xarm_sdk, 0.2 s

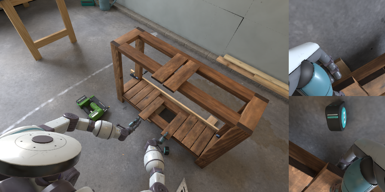R 988 -143 152, 100 1 2, 2 1 -100, 13, tips 21 40 153, 30 73 155, 5 74 155. L 916 149 158, 99 4 13, -13 -2 99, 31, tips 21 -32 153, 30 -83 155, 6 -84 154. Base. Camera 337 -342 1585, 47 36 -80, 67 -74 6
right.set_servo_cartesian([987.9, -143.3, 151.7, -89.0, 0.7, -89.4])
right.set_gripper_position(92)
right.move_thumb(21.2, 40.1, 152.7)
right.move_index(29.7, 73.0, 154.8)
right.move_middle(5.3, 73.8, 155.4)
left.set_servo_cartesian([916.2, 148.6, 158.0, 82.4, -0.7, 92.3])
left.set_gripper_position(220)
left.move_thumb(21.3, -32.3, 153.4)
left.move_index(30.1, -83.3, 154.6)
left.move_middle(6.2, -83.5, 154.5)
base.move(0.0, 0.0, 0.0)

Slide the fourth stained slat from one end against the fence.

right.set_servo_cartesian([987.6, -143.3, 151.0, -88.9, 0.8, -89.5])
right.set_gripper_position(2)
right.move_thumb(25.6, 70.2, 140.7)
right.move_index(29.1, 54.2, 147.6)
right.move_middle(6.3, 63.9, 150.8)
left.set_servo_cartesian([914.6, 154.5, 170.8, 85.9, -1.5, 97.8])
left.move_thumb(21.2, -32.4, 153.4)
left.move_index(30.0, -83.2, 154.6)
left.move_middle(6.2, -83.2, 154.4)
